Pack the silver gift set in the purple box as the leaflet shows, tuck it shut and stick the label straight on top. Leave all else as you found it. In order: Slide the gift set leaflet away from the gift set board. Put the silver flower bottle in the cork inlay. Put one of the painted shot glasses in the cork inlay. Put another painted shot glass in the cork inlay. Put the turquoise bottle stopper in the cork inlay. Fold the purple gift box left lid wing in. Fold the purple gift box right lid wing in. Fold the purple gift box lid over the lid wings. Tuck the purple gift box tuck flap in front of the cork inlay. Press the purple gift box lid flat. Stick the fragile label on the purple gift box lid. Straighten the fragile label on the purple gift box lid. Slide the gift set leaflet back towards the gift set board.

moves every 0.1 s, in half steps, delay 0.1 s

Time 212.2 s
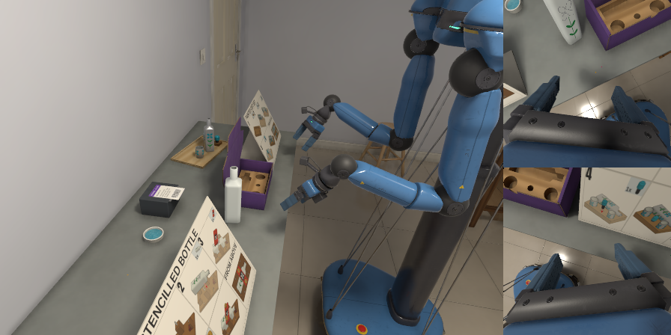C531 R564663579448585493472491596094e658632538 L542663464448581528569520570094e650631433

hold
B502502504
B506506515
B511513530
B515519543
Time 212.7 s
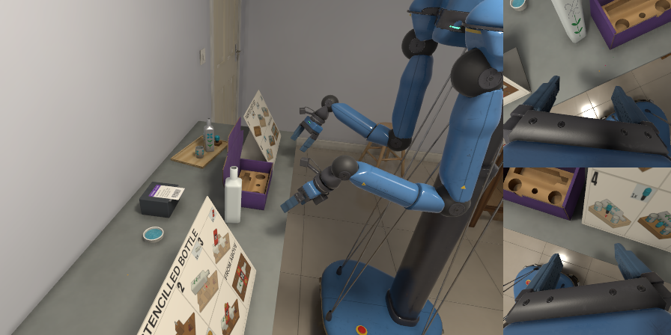C531 R558663573448585490468492594094e653632536 L541662457446581525565521573094e650631430

B519525554
B522528563
B524531569
B524531570
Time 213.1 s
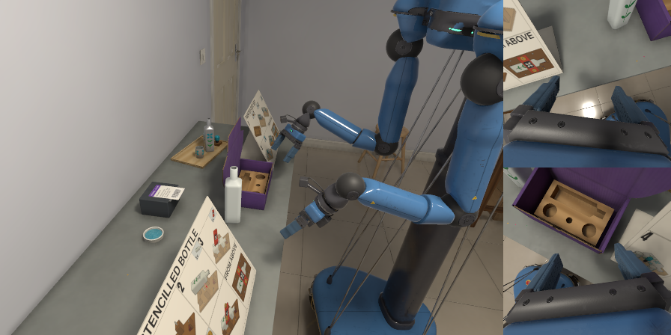C531 R535663545450585482453491588094e638632526 L538663427444581516553520582094e649631422

B523530568
B522528564
B520525556
B516519545
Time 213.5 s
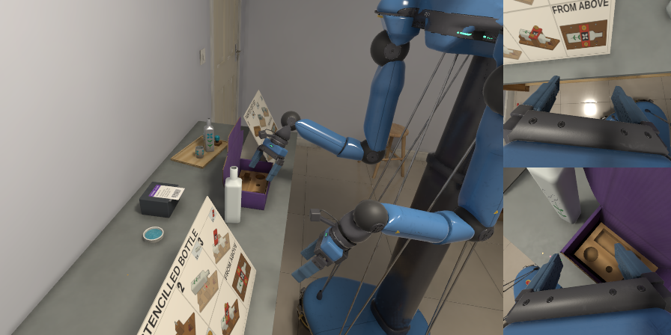C531 R514663505455585472436491577094e618632508 L540663391441581505535520591094e651631408

B511513532
B506507517
hold
hold
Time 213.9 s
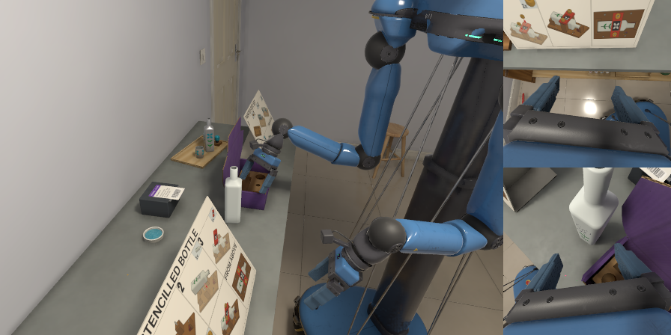C531 R508663488458585469430491571094e610632498 L544663377441581500528520594094e653631402

hold
hold
hold
R504486532514496499460
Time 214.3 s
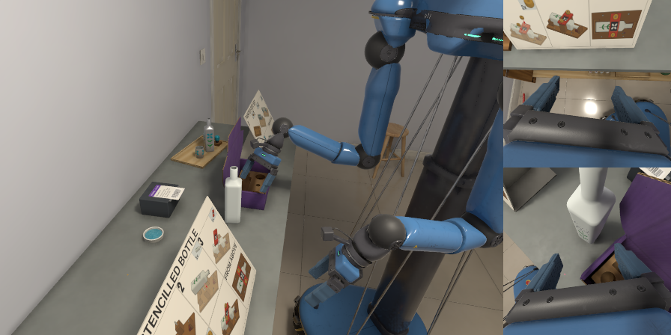C531 R508663490457585469430491571094e610632498 L544663378441581500528520594094e653631402

R510470574526494498460
R515458601534492496460
R516454614540490494500
R515450620543490491460
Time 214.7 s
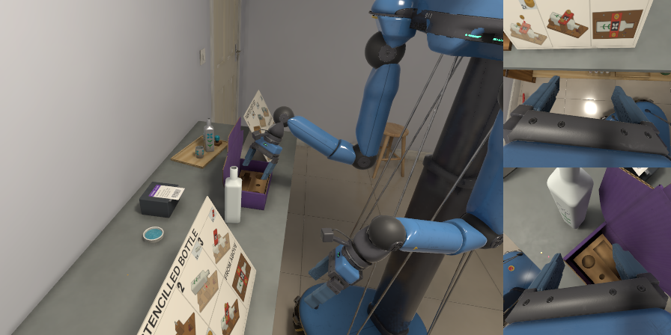C531 R511654510461591488426477563072e605632498 L544663378441581500528520594094e653631402

R515448620545490491471
R513446620546490493500
R512446621543492491500
R512446621543492489500
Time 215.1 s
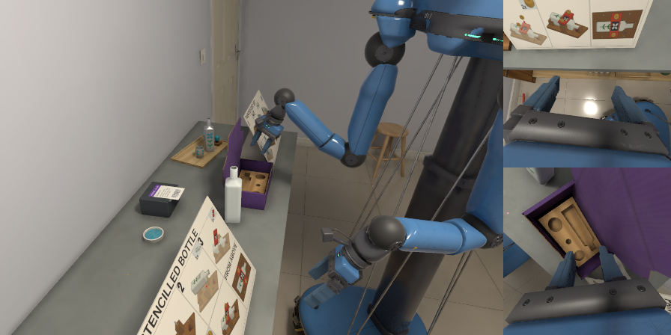C531 R514644533465593512421464549043e598632501 L544663378441581500528520594094e653631402

R510446621541490490500
R503446621540490486500
R497446620539490482500
R488448618535490477500
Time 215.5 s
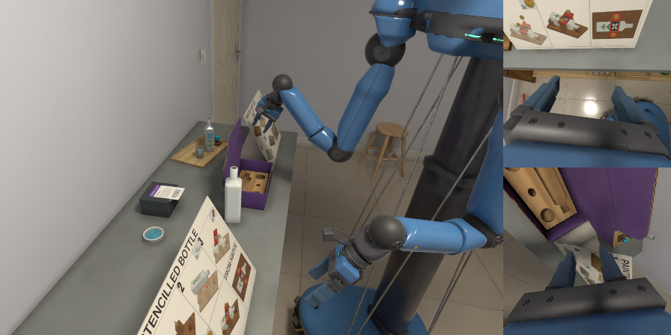C531 R515633559472589537414460531043e588631507 L544663378441581500528520594094e653631402

R480454618530492470500
R472468618523494459500
R467480617517494452500
R468490611511494446500
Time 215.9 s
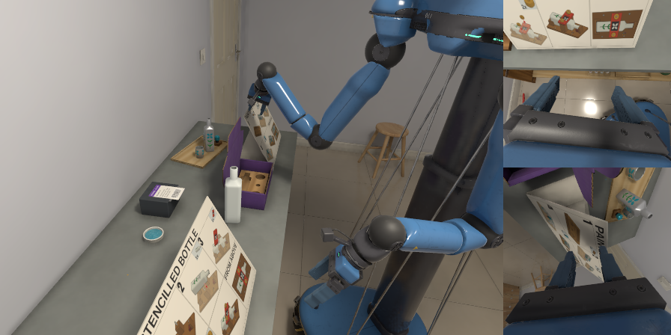C531 R511624585492585552404479519043e571625519 L544663378441581500528520594094e653631402

R472496602506496441500
R476498586502498444500
R479500573500498449500
R483502564499498453500
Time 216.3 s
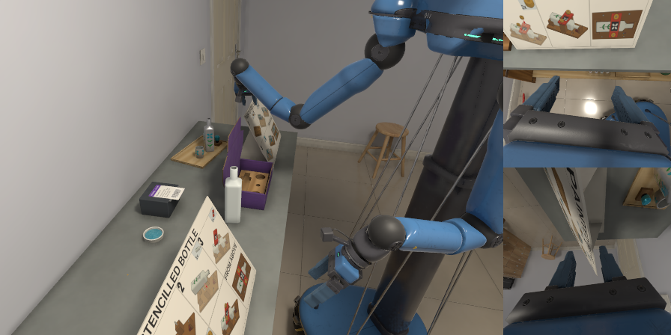C531 R504624608530578555405525516043e549606534 L544663378441581500528520594094e653631402

R489502554498498459500
R491502546497500464500
R493500531498500476500
hold
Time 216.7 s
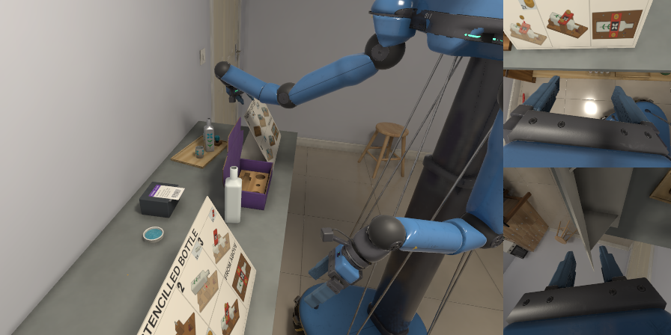C531 R502625618550569553415550516043e539590542 L544663378441581500528520594094e653631402

hold
R500498498502498500500
R500500500
R500500500500500500500
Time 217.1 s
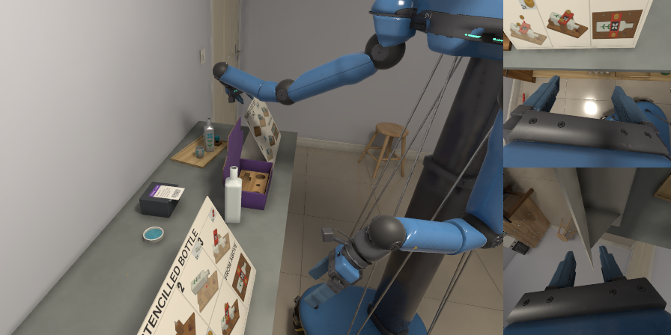C531 R502625618550568554415550515043e539590542 L544663378441581500528520594094e653631402

R506510509
R517522518
R522528521
R522526521500500500460
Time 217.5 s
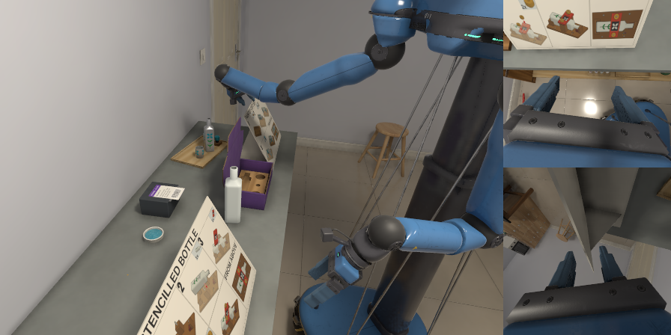C531 R505628620550568554415550516043e540591543 L544663378441581500528520594094e653631402

R520526522500500500460
R519526520500500500460
R514518513500500500460
hold
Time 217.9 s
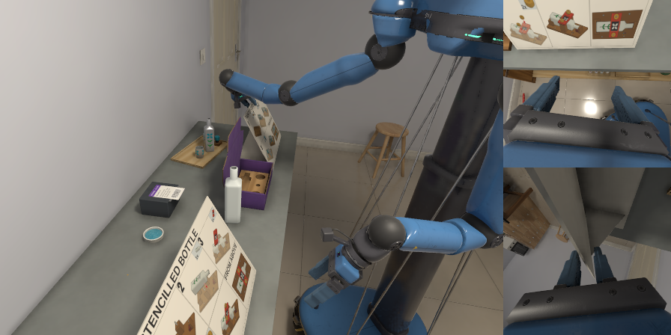C531 R509634625550568553415550516012e543592545 L544663378441581500528520594094e653631402

R500500502
hold
hold
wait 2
R500496510500488500500
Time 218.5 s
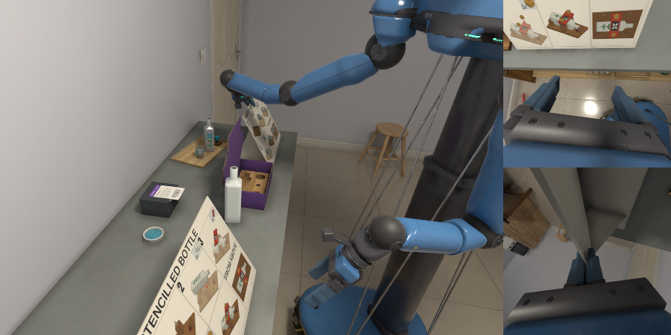C531 R509634625550568553415550516006e543592545 L544663378441581500528520594094e653631402

R503490520500478500500
R504490524500472502500
R506494523502470500500
R506498523502470500500
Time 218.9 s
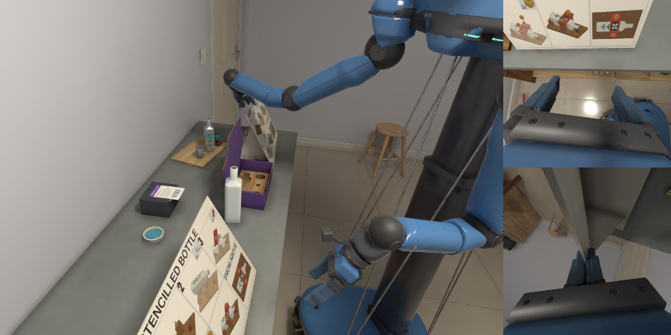C531 R510633629540569561413550501006e549600543 L544663378441581500528520594094e653631402

R506498525500470500500
R508498525500470500500
R508498525500470500500
R508498525500470500500
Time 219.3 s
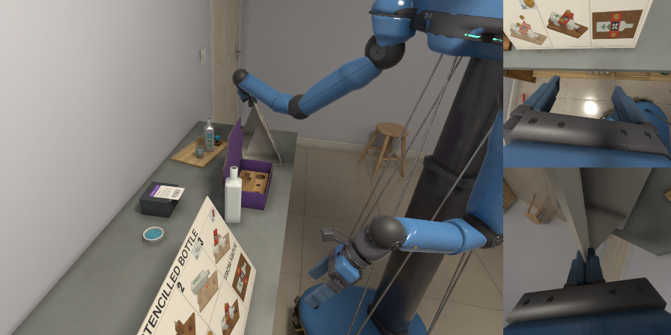C531 R511633635525568569416550481006e556607542 L544663378441581500528520594094e653631402

R508498525500470500500
R510498524500470500500
R511498526500470500500
R511498528500472500500
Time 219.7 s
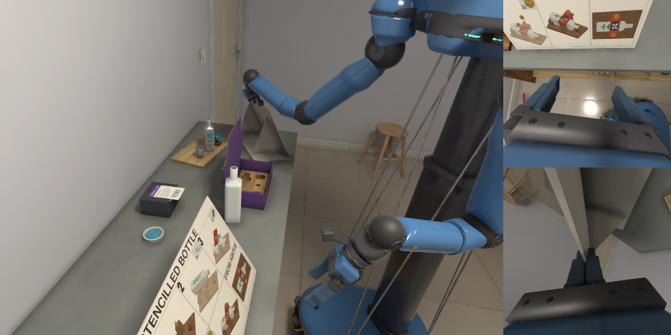C531 R513633641508568573422550462006e563611542 L544663378441581500528520594094e653631402

R511498526500472500500
R513500526500470500500
R513500526500470500500
R513498528500470500500
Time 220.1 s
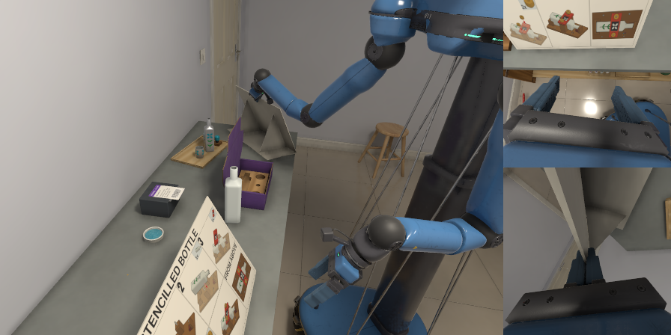C531 R515633646493568573431550447006e568613543 L544663378441581500528520594094e653631402

R514498530498470499500
R515498529498470499500
R515500527500472500500
R512506524500476500500
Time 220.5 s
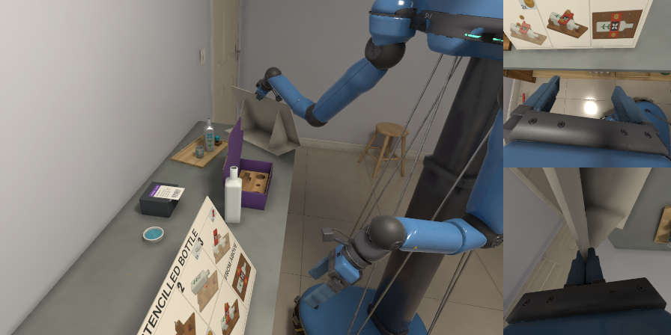C531 R518633653475568569447550431006e574613547 L544663378441581500528520594094e653631402

R511510518500480500537
R506508509500488498500
hold
R500502500498500500500
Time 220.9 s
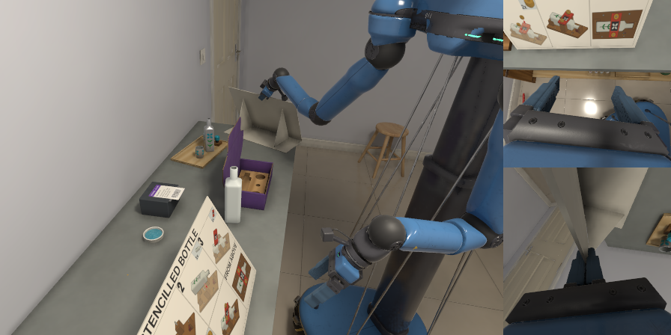C531 R520634657467568566456551426007e576612549 L544663378441581500528520594094e653631402

R500500500
hold
hold
hold
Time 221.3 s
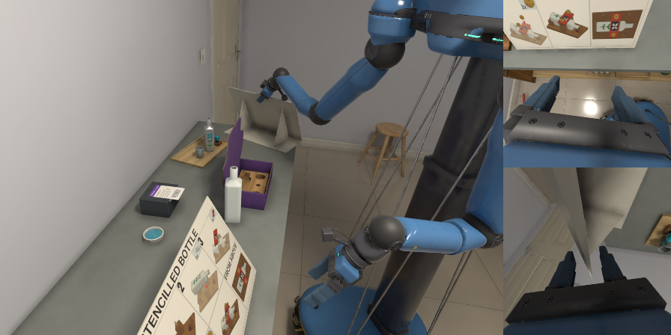C531 R520634657466568565456550425043e576612550 L544663378441581500528520594094e653631402

R513474476
R522452447
R517454418494496501500
R503468394487492505500
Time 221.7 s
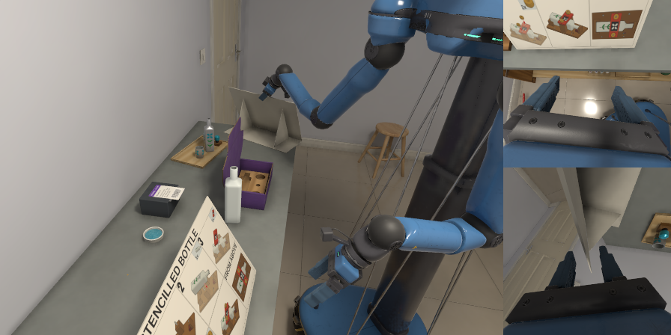C531 R523627646465569564457549424043e579617544 L544663378441581500528520594094e653631402

R489486381482492509500
R479500373480490509534
R474508370480488511500
R474508370480490511500
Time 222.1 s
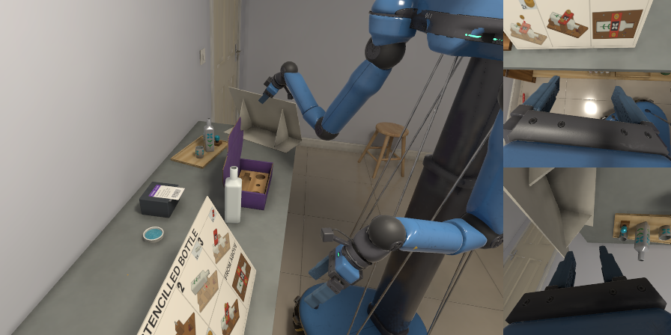C531 R519625619456574551460535415048e582624531 L544663378441581500528520594094e653631402

R473508369480490509500
R473508369480488509500
R473508369480488509500
R474506370480490509500
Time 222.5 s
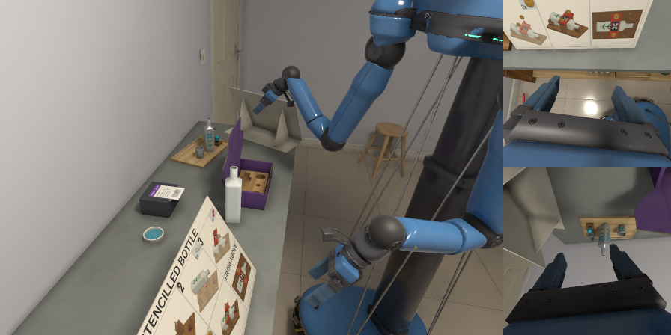C531 R514627590447577537465519408077e586629519 L544663378441581500528520594094e653631402

R473506369480490509500
R474508372480490509500
R478506388482490509500
R482504412485492508500
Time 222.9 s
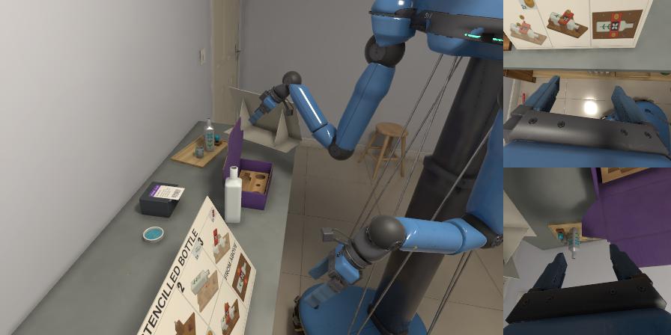C531 R508628563440577522470504405077e592631509 L544663378441581500528520594094e653631402

R490502451
R498502484496498501500
hold
hold
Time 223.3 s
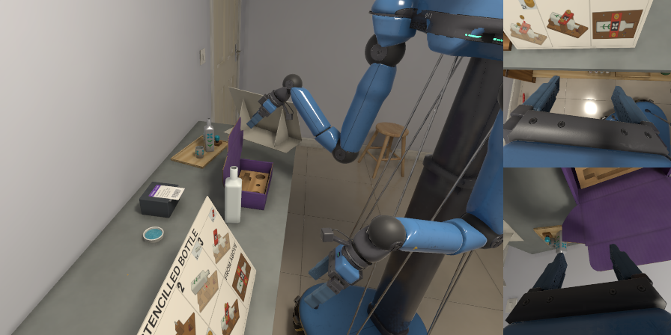C531 R507629557438577518472500404077e593632507 L544663378441581500528520594094e653631402

B500499500
B499497500
B496492501
B494485501
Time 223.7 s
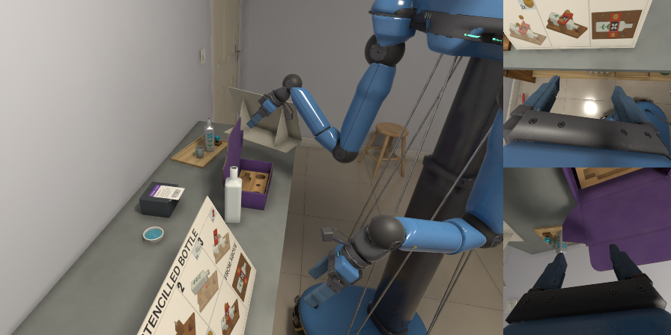C531 R507629558438577518472500404077e593632507 L544663378441581500528520594094e653631402

B492479501
R500502508 B491474500
B489469501
B487465501
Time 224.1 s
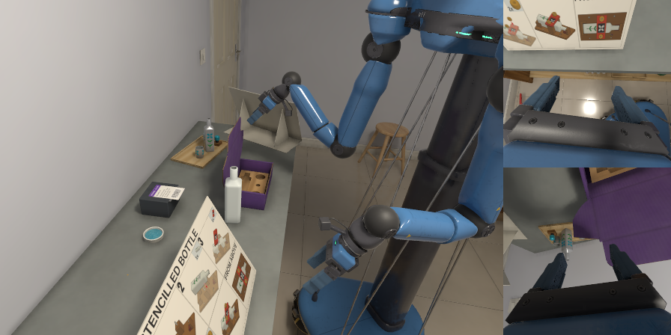C531 R507629568438577518472500404077e593632516 L544663389441581500528520594094e653631412

B485461501
B485459501
B484457502
B483456502
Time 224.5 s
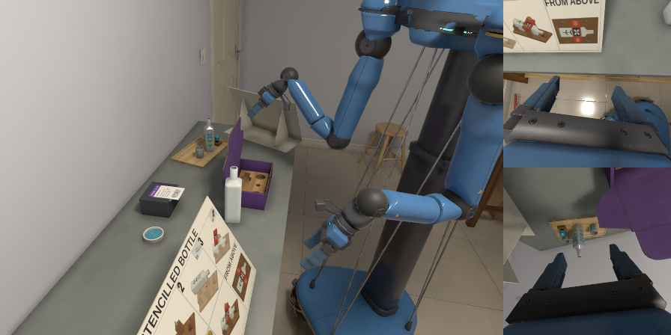C531 R507629586438577517473500404077e594632534 L545663407441581500527520594094e654631430

B483455501
B484456501
B484458502
B485460502
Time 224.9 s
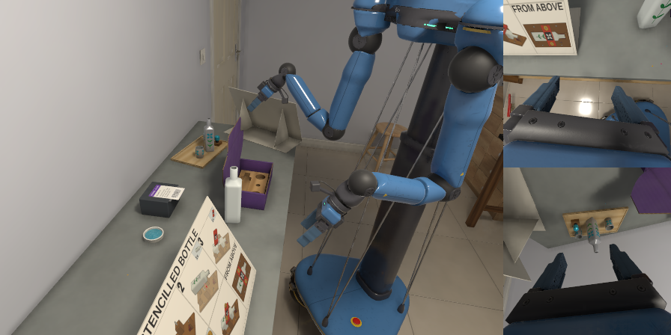C531 R507629610438577517473500404077e594632560 L546663431441581499527520594094e655631456

B487463501
B488467501
B489472501
B491477500
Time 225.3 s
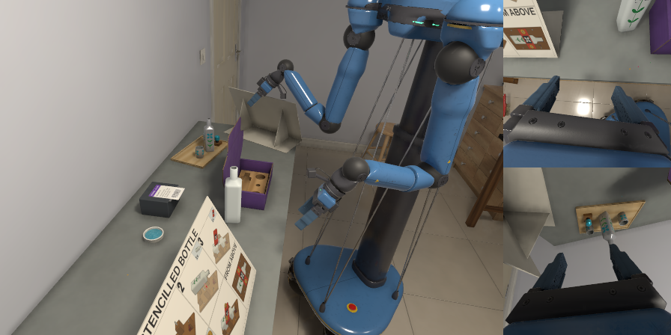C531 R507629624438577517474500404077e594632573 L546663445441581499526521594094e655631469

B493482500
B495487501
hold
hold
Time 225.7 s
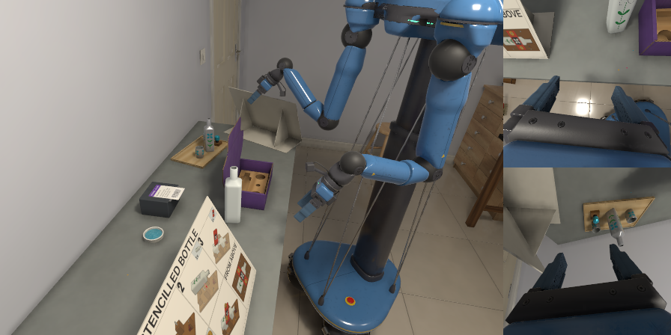C531 R507629631438577516474499404077e594632582 L547663453441581499526521594094e655631478

hold
hold
hold
hold
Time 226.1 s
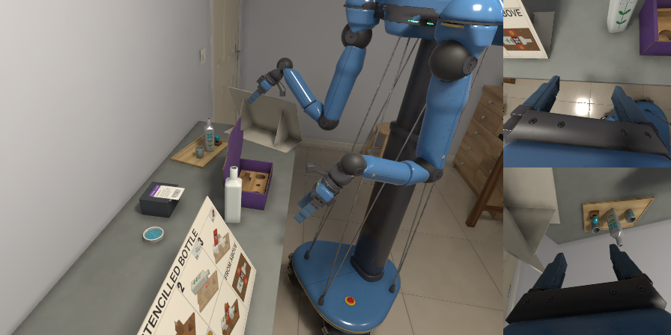C531 R507629630438577517474500404077e594632582 L546663452441581499526520594094e655631478

hold
hold
hold
R497502497500498500500
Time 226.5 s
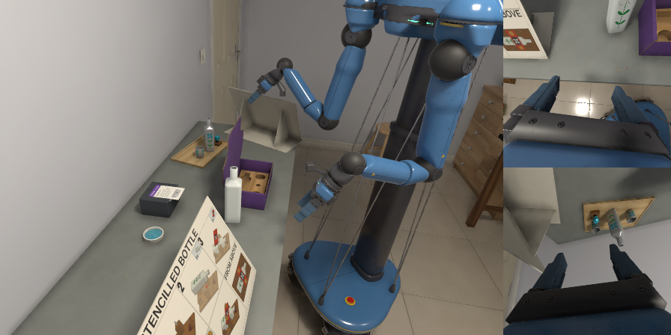C531 R507629631438577517474500404077e594632582 L546663452441581499526520594094e655631478

R480520493500490502500
R460542487500482506500
R444560483500476508500
R435570477500470510500
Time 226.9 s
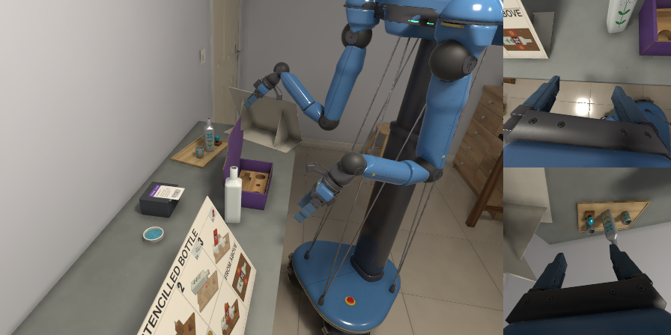C531 R499637628434574509486499401077e594632581 L547663452441581499526520594094e655631478

R430572474501466512500
R428574475501466512500
R430572476501468512500
R435570477499468511500
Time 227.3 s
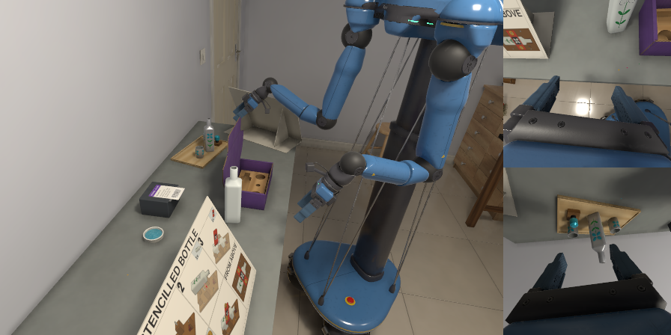C531 R485652623428569493508499400077e591631583 L547663452441581499526520594094e655631478

R444560481499472511500
R457546486500478508500
R477524491501488504500
hold
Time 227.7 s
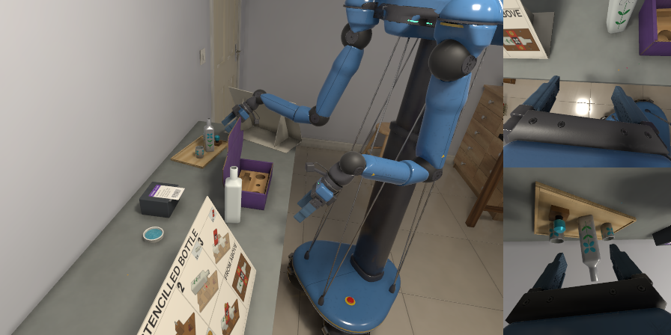C531 R474664620427565479527500404077e584629587 L546663452441581499526520594094e655631478

R500498500
hold
R498502500
R482516494
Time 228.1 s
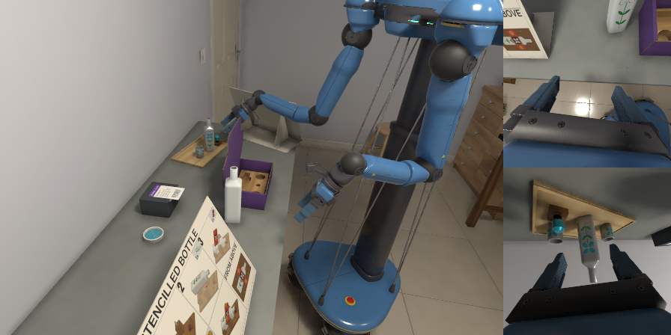C531 R473664619426564479527500404077e583629588 L547663452441581499526520594094e655631478

R464532488
R460536487
R464532486500502500500
R466528488
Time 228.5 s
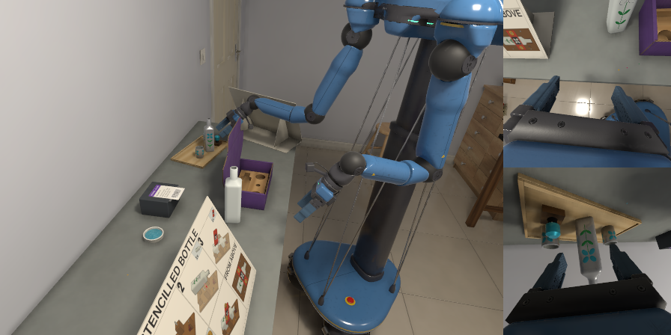C531 R465671617426564479527500404077e578627589 L546663452441581499526520594094e655631478

R467528492500500500460
R469528491500500500460
R471524491500500500460
R482516494
